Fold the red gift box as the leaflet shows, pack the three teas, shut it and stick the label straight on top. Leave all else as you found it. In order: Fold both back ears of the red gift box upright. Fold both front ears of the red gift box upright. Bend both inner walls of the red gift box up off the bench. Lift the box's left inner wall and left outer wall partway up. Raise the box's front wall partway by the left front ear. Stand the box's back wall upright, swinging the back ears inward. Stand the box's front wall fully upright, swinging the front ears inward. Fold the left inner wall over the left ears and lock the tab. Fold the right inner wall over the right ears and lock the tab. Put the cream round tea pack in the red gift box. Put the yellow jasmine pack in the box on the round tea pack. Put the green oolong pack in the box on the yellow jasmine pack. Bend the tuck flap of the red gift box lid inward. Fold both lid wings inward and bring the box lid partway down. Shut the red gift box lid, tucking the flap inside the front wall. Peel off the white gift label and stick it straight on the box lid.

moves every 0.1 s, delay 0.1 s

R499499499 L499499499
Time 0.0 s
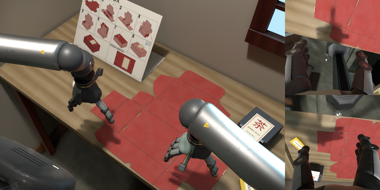C551 R535711350500600499411500546126t500425645i523574647m500574647r477574647e565620283 L455709398500600500589500455126t500576645i523426647m500426647r477426647e382618384

R499498499 L499498499
R499494499e500495502 L499494499e502495501
R499489499e500489502 L500489499e502490501
R499484499e500484502 L500484499e502485501
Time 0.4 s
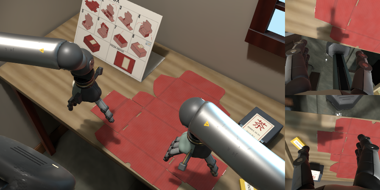C551 R535709350500600499411500546126t500425645i523574647m500574647r477574647e565619283 L455707398500600500589500455126t500576645i523426647m500426647r477426647e382617384

R500480499e500481502 L499480499e501481500
R500475499e499478501 L499475499e501478499
R499473499e499478500 L499474499e501478499
R499476499e499479501 L499476499e501479500
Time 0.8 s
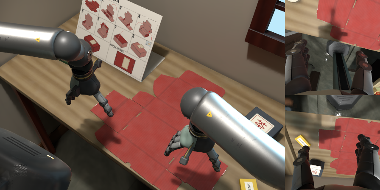C551 R535700349500600499411500546126t500425645i523574647m500574647r477574647e564611283 L455698398500600500589500455126t500576645i523426647m500426647r477426647e382609384

R499479500e500480502 L500479499e502480501
R500480500e500481502 L500480499e502481501
R500481499e500481502 L500481500e502481501
R499480499e500480502 L499479499e501480501
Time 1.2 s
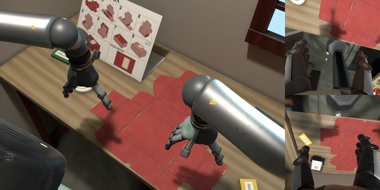C551 R535691350500600499411500546126t500425645i523574647m500574647r477574647e564602283 L455688398500600500589500455126t500576645i523426647m500426647r477426647e382600384

R499478499e500479502 L499478499e501479501
R499477499e500479502 L499478499e501479500
R499479499e500480502 L499479499e502480501
R499479499e500480502 L499479499e502480501
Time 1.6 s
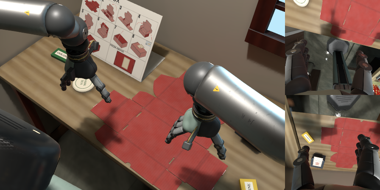C551 R535681350500600499411500546126t500425645i523574647m500574647r477574647e564593283 L455679398500600500589500455126t500576645i523426647m500426647r477426647e382590384

R500479499e500479502 L500478499e502480501
R500478499e500479502 L500478499e502479501
R499479499e500479502 L499480499e502480501
R499478499e499479502 L499479499e501479501
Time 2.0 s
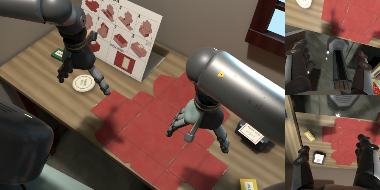C551 R535672350500600499411500546126t500425645i523574647m500574647r477574647e564584283 L455670398500600500589500455126t500576645i523426647m500426647r477426647e382581384

R499479499e500479502 L499478499e501480501
R499479499e500480502 L499478499e502479501
R499478499e500479502 L499478499e502479500
R499479499e500480502 L500479499e502480501
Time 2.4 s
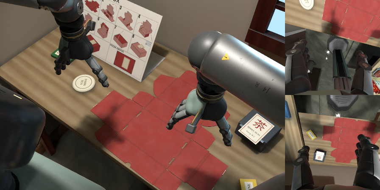C551 R535663350500600499411500546126t500425645i523574647m500574647r477574647e564574283 L455661398500600500589500455126t500576645i523426647m500426647r477426647e382572384

R499482499e500481503 L500482499e502481502
R499487499e501483503 L499487499e502484503
R500492499e501490503 L499492499e502490502
hold
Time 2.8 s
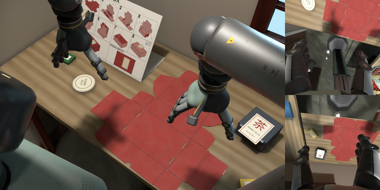C551 R535656350500600499411500546126t500425645i523574647m500574647r477574647e564566283 L455654398500600500589500455126t500576645i523426647m500426647r477426647e382563384

hold
R499498499
hold
hold
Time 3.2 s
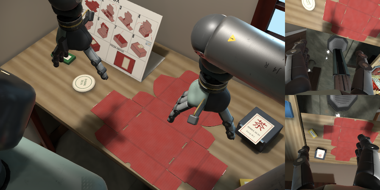C551 R535656350500600499411500546126t500425645i523574647m500574647r477574647e565565283 L455654398500600500589500455126t500576645i523426647m500426647r477426647e382563384

R499501500t500502500i500498500m500498500r500498500 L499504501499490501500t500497500i500503500m500503500r500503500
R500504501t500506500i500494500m500494500r500494500 L499509503498478502500t500494500i500506500m500506500r500506500
R502509503502501501500t500509500i500491500m500491500r500491500 L499514506497466504500t500491500i500509500m500509500r500509500
R503512505505502503500t500510500i500490500m500490500r500490500 L499517509497457505500t500490500i500510500m500510500r500510500
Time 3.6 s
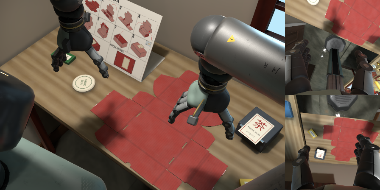C551 R535657350500600500411500546123t500429645i523569647m500569647r477569647e565565284 L455656399498600498597502475123t500571645i523431647m500431647r477431647e384564386

R505516506506502504500t500510500i500490500m500490500r500490500 L499519509497452506500t500490500i500510500m500510500r500510500
R505519507507502503500t500508500i500490500m500490500r500490500 L499519508496452505500t500492500i500510500m500510500r500510500e508517513
R504521508507503503500t500506499i500489499m500489499r500489499 L498519508495453504500t500494500i500511500m500511500r500511500
R504521508507503504500t500506499i500489499m500489499r500489499e516527498 L497519508495453503500t500494500i500511500m500511500r500511500
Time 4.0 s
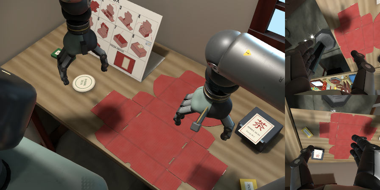C551 R538665354495599509413491549100t500439646i523557647m500557647r477557647e570572282 L455665403494599488589511545100t500561646i523443647m500443647r477443647e388571392

R504521509507502504500t500506500i500489500m500489500r500489500e517529497 L496519509494453501500t500494500i500511500m500511500r500511500
R505522509507502504500t500508499i500489500m500489500r500489500 L496519509494453500500t500492500i500511500m500511500r500511500
R505522509507502503500t500509499i500489500m500489500r500489500e513525495 L496519509493453499500t500492499i500511500m500511500r500511500
R505522508507503503500t500509500i500488500m500488500r500488500e513529495 L497519508493452499500t500491499i500512500m500512500r500512500
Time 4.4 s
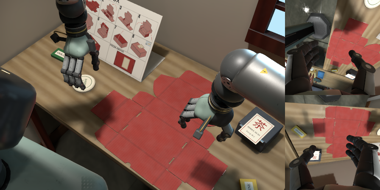C551 R540675358489598519416481550080t500446645i523544646m500544646r477544646e577582280 L454674407505598478538518591080t500554646i523456647m500456647r477456647e382582397

R505521509507503503500t500510500i500488500m500488500r500488500 L497519507494453498500t500490500i500512500m500512500r500512500
R505521508507502503500t500510500i500488500m500488500r500488500 L497519507495453496500t500490500i500512500m500512500r500512500
R504521508507502504500t500510500i500488500m500488500r500488500 L496519507496453495500t500490500i500512500m500512500r500512500e463528496
R504520508507503504500t500510500i500488500m500488500r500488500 L496519507497453494500t500490500i500512500m500512500r500512500e466526493
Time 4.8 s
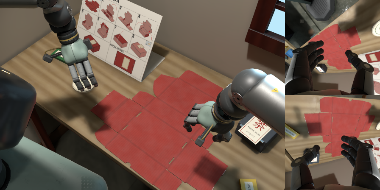C551 R542685363485595529419472551056t500456645i523530647m500530647r477530647e581593277 L453683411524595480470527592057t500544645i523470647m500470647r477470647e368596399

R504518506507502503500t500511500i500490500m500490500r500490500 L497519506497452493500t500490500i500507500m500507500r500507500e468526491
R504515505506502502500t500512500i500495500m500495500r500495500e505519493 L497519505497453493500t500489500i500506500m500506500r500506500e473522491
R502509504504501501500t500512500i500496500m500496500r500496500e503515498 L499515504498463495500t500488500i500504500m500504500r500504500
R502506502t500512500i500498500m500498500r500498500e502510501 L499511503498472496500t500487500
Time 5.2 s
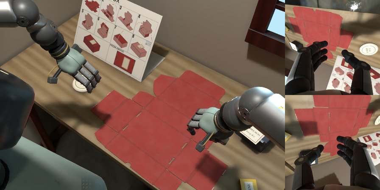C551 R544693366482591538422464551034t500468645i523520647m500520647r477520647e584601274 L452692414540592500421535551036t500533645i523479647m500479647r477479647e353606395

Rt500502500e501505502 L499505502499485498500t500493500
Rt500509497i500494498m500494498r500494498 Lt500494498i500505499m500505499r500505499
R499499499t500502500i500499500m500499500r500499500 Lt500498500i500501500m500501500r500501500
Rt500504500i500501500m500501500r500501500 Lt500495500
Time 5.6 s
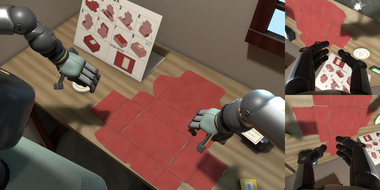C551 R544694367482591538422463551022t500477644i523516646m500516646r477516646e584604274 L452694415542591507414537535023t500524645i523483647m500483647r477483647e351609394

Rt500503501 Lt500494499i500502499m500502499r500502499
Rt500506498i500497499m500497499r500497499 Lt500499500i500499500m500499500r500499500
R499499498t500500501i500501500m500501500r500501500 L500499498t500499500
R499498498t500501500i500499500m500499500r500499500
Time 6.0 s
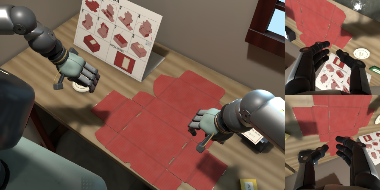C551 R544694367482591538422463551018t500481644i523516646m500516646r477516646e585604274 L452694415542591507414537535019t500520644i523484646m500484646r477484646e351609394

Rt500499501i500502501m500502501r500502501 L499499498
hold
hold
hold
B501503495
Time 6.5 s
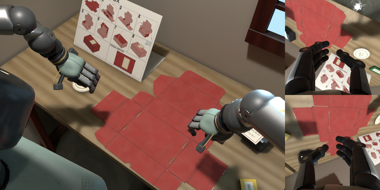C551 R544694367482591538422463551020t500480645i523518647m500518647r477518647e585604274 L452694415542591507414537535020t500520645i523483647m500483647r477483647e351609394

B503513481
B505525463
B507535450
B509539445
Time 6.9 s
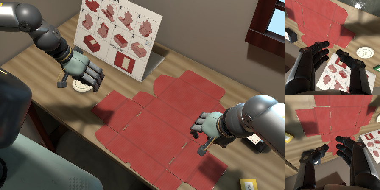C551 R546694363484590540425463555020t500480645i523518647m500518647r477518647e580604269 L457694416542591505416536540020t500520645i523483647m500483647r477483647e354609402

R496499501500500500500 B509537447
B506528459
B503515476
hold
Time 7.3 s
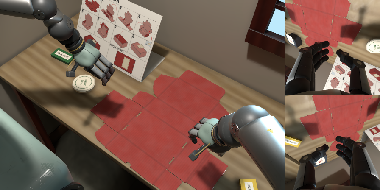C551 R544694358490591541434463566020t500480645i523518647m500518647r477518647e565604258 L464694425542591498423537552020t500520645i523483647m500483647r477483647e362609425

R503499494
hold
hold
hold
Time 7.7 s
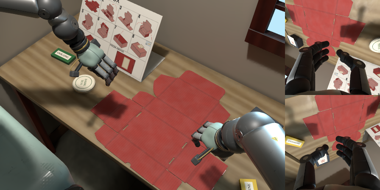C551 R546694355491590542435462567020t500480645i523518647m500518647r477518647e564604256 L467694423542591498424537554020t500520645i523483647m500483647r477483647e363609426

hold
hold
L500498498
hold
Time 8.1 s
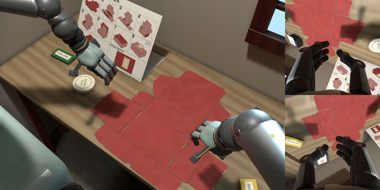C551 R545694357491591541435463567020t500480645i523518647m500518647r477518647e564604257 L466694424542591497424537553020t500520645i523483647m500483647r477483647e363609426

hold
R505509508502499505500 L506509507496500497500
R511520518505498510500 L514521515490501493500
R517533529508498516500 L522533525485502489500
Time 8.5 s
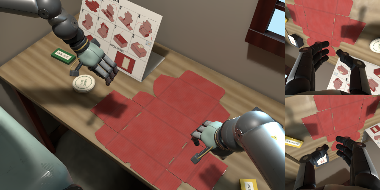C551 R546695358488590543436460566020t500480645i523518647m500518647r477518647e565605257 L467695425544590495425539552020t500520645i523483647m500483647r477483647e363610426

R522540536510497521500 L528540531481502486500
R524543536511496522500 L528543532481502486500
R523543534511497520500 L526543531482501486500
R520546527508498513500e495541545 L521546527488501490500
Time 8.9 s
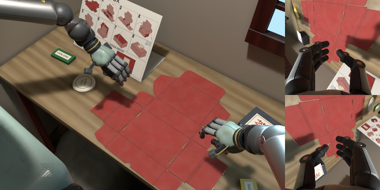C551 R554711373462576552448436557020t500480645i523518647m500518647r477518647e566619268 L479712436558577472435564541020t500520645i523482647m500482647r477482647e372622429

R517551519504499506500 L515551522495500495500
R512548513 L510548515
R506542508501501500500 L506542508
R502530503 L504529503
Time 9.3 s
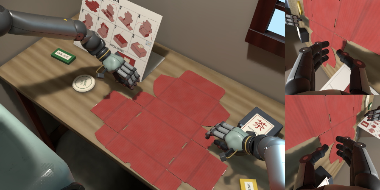C551 R562733382451567556456426551020t500480645i523518647m500518647r477518647e563636285 L486734446564567463442574533020t500520645i523482647m500482647r477482647e389639428

R499521500 L501520499
R499512500 L501512498
R498509500 L500509499
R498507500 L500506499
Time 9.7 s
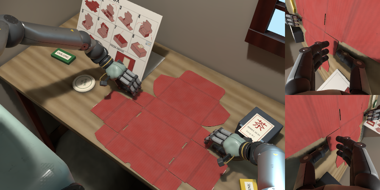C551 R563742384452567557457425551018t500482644i523518647m500518647r477518647e560644290 L487744447565567463442574533019t500519645i523482647m500482647r477482647e394646426

Rt500495502
Rt500493503 Lt500505502
Rt500491504
R497503500t500490504 L501502498t500507503
R492500504t500488504 L505500494t500508503
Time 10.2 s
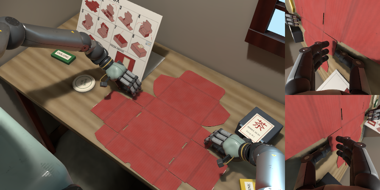C551 R563744384452567557456426551014t500487643i523518647m500518647r477518647e559645291 L487745447565567464442574533015t500515643i523482647m500482647r477482647e395647426

R486496509t500487504 L511497489t500509503
R487494508t500487504 L510495489t500509503
R491494505t500489503 L507493491t500508503e504495502
R492493504 L505492492
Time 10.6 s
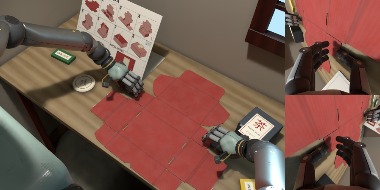C551 R561741386453568557456426551022t500478645i523518647m500518647r477518647e560643291 L490743445565568465441574533021t500521645i523482647m500482647r477482647e395645426

R492491503t500497501 L505489493t500501501
R492488503t500501500 L505487493t500497500
R492484503t500506500 L506483492t500494499
R489482505t500510499 L507482490t500491498
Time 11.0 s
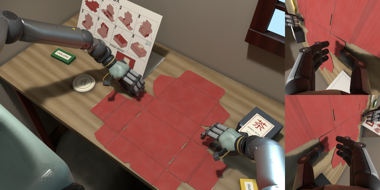C551 R559738387453568556456427552032t500468647i523518647m500518647r477518647e561641289 L491740445564568464441573533030t500530648i523482647m500482647r477482647e394642428

R486481508t500513498 L510482488t500488497
R482482512t500516497 L514483485t500486497
R478483516t500519496 L519484481t500485496
R473488520t500520496e497497511 L523489477t500486497
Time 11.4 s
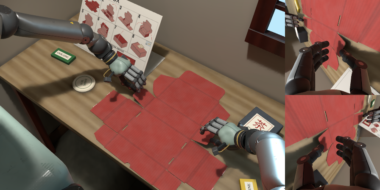C551 R558731388454569556455428552032t500468647i523518647m500518647r477518647e562636288 L493732443564569466440573534027t500527646i523482647m500482647r477482647e392637429

R470496523t500517496 L524496478t500492499
R475502521 L521501482t500499501
R478503518t500499502 L519503483t500504502
R479506514t500494503 L518507482t500508504
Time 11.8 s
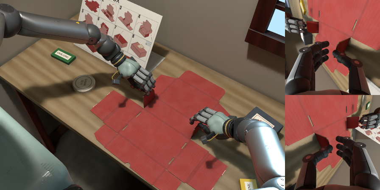C551 R548727396452567556456426551008t500493641i523518647m500518647r477518647e561634292 L502728435565567464442574533008t500508641i523482647m500482647r477482647e396637428

R481510512t500491504 L516511482t500511504
R484514510t500488504 L513515485t500514505
R487516509t500487504 L511517489t500514504
R488516508t500489503 L510516491t500510503
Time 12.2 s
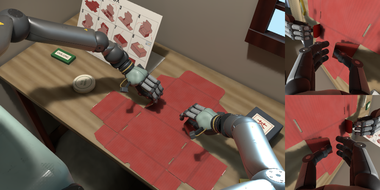C551 R540731402452567556456426551013t500487643i523518647m500518647r477518647e559638297 L510732428565567464441574533015t500515644i523482647m500482647r477482647e401641427

R491517505t500491502 L506516493500500500500t500508502
R494515502 L504515495e516508495
R496512501 L502513497t500503500e512507495
R500499499 L499498499
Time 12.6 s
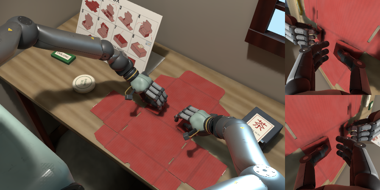C551 R536738405452567556456426551022t500478646i523518647m500518647r477518647e556644301 L513740426565567463442574533023t500523646i523482647m500482647r477482647e407646425

R502483497t500497501 L496483500t500503501
R508474492 L491474507t500502501
R514473486e510480487 L484474511t500499500
R519479482t500501500 L479479515
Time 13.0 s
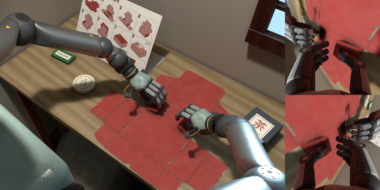C551 R538733404452567557456426551023t500477646i523518647m500518647r477518647e558640298 L512735427565567464442574533024t500524646i523482647m500482647r477482647e403642426

R522486480t500503499 L477485517t500496499
R525491477 L473490521
R529490475t500503499 L470490524
R521492482 L479493516
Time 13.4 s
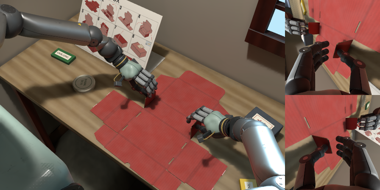C551 R548727395452567557456426551022t500478645i523518647m500518647r477518647e562634291 L502728435565567464442574533021t500522646i523482647m500482647r477482647e395637429

R507497492 L491497505
hold
hold
hold
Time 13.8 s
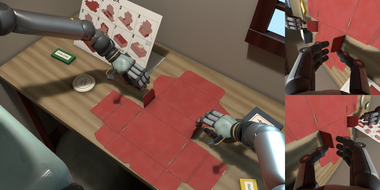C551 R554725391452567557456426551020t500480645i523518647m500518647r477518647e563633287 L496726440565567464442574533020t500520645i523482647m500482647r477482647e391636429

hold
R494499488 L489499491
R488499475 L477499483e478495501
R481499459e507493466 L464499474e465494500
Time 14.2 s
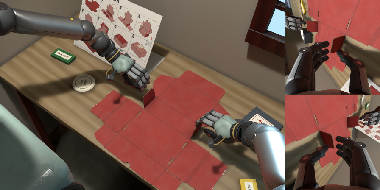C551 R553725389452567556457426551020t500480645i523518647m500518647r477518647e563633285 L495726438565567463442574533020t500520645i523482647m500482647r477482647e389636429

R476499449e506492457 L455499467e455495496
R474499444e503494453 L450500464e452495493
R474500445e500495455 L450500465
R475501446 L451500465
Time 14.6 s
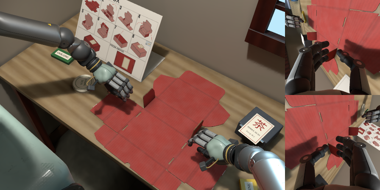C551 R543725369452567557456426551020t500480645i523518647m500518647r477518647e566629266 L477726425565567464441574533020t500520645i523482647m500482647r477482647e369632427

R476502448 L454502466
R477509454 L460509469
R480519465 L470519474
R486531482 L485531484
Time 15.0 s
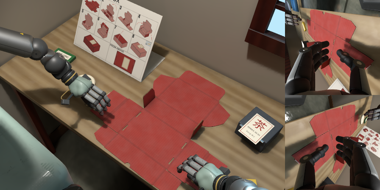C551 R533727347452567557456426551020t500480645i523518647m500518647r477518647e563628246 L457728411565567464441574533020t500520645i523482647m500482647r477482647e351631421

R493537497 L499537493e517516505
R496531503e500519515 L503531497e518513506
R497519503 L504518498e513509504
R492507504 L506507493e510506503
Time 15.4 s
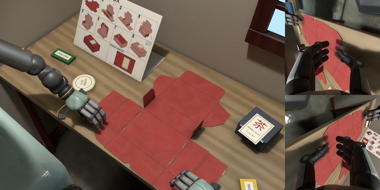C551 R529740343452567557457426551020t500480645i523518647m500518647r477518647e563635249 L454742406564567463442574533020t500520645i523482647m500482647r477482647e354637421

R487501507 L509501488
R489498507t500497502 L508497491
R491495506t500497502 L507494492
R491492505 L506492492
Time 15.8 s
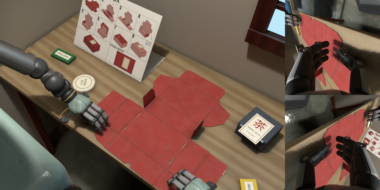C551 R527742344453568557456426551020t500480644i523518647m500518647r477518647e563637251 L456743404564568464441573534021t500521645i523482647m500482647r477482647e356638422

R491488505 L506488492
R491485505 L506485492t500494499
R490483506t500508499 L507483492t500491498
R488482508t500511498 L510482490t500488498
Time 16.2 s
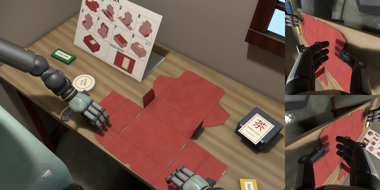C551 R526738345453568556456427552029t500471647i523518647m500518647r477518647e563635249 L457739404563569464440573534028t500528647i523482647m500482647r477482647e355636422

R485481510t500514497 L513481487t500486497
R481482514t500517496 L517482483t500484497
R477484518t500520496 L521484480t500482496
R471488522t500521495e503504518 L526490477t500484497
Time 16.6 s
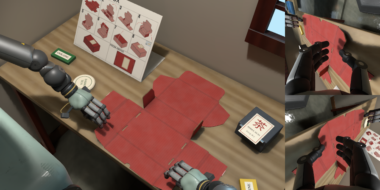C551 R524731347454570555454428553030t500470647i523518647m500518647r477518647e563632248 L459731402563570466439572534026t500526645i523482647m500482647r477482647e353633422

R471496523t500515497e503507522 L524498479
R476501520e502508520 L520500483t500503503
R478503517t500496503e502507520 L518502483t500507504
R480507514t500491505e501509520 L517506483t500511505
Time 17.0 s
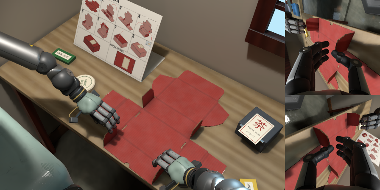C551 R514727356452568556456426551005t500495639i523518647m500518647r477518647e564633255 L469728393564568463441574533006t500506640i523482647m500482647r477482647e360635424

R483510512t500488506 L516511485t500513505
R485515510t500485506 L514515487t500515505
R487515510t500487504 L512515490t500513503e519511502
R490516507t500489502 L508516492t500510502e517510501
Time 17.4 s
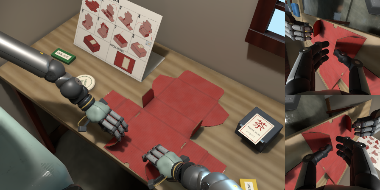C551 R506732361452567556456426551013t500487644i523518647m500518647r477518647e564638264 L476733387564567463442574533016t500516645i523482647m500482647r477482647e368640425

R493516505t500491502 L506516494e514510500
R495515502t500493501 L504515495
R497510501 L501511497
R500496498 L498496500t500502500
